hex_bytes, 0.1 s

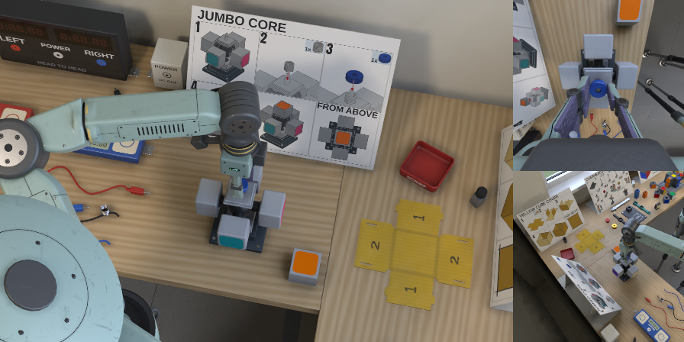R -16 1351 735, 0 100 0, -20 0 -98, 28. Base. Camera 2278, 1 87 49, 100 -1 0

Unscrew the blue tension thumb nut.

800800800800800800AE8800800800
